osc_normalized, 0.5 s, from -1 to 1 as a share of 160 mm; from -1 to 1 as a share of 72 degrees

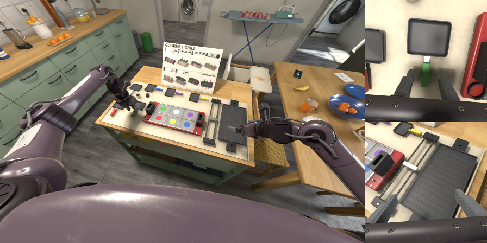R 493 -235 145, 58 27 -77, 42 -91 0, 110. L 594 397 52, 10 -2 -99, -12 -99 1, 44. Base. Head 7 55. Camera 128 10 654, 57 7 -82, 13 -99 0

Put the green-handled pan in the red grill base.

[-0.004, -0.005, 0.002, 0.000, 0.000, 0.000, -1.00, 0.001, 0.001, -0.046, 0.004, -0.003, 0.000, 0.20, 0.000, 0.000, 0.000, 0.000, 0.000]
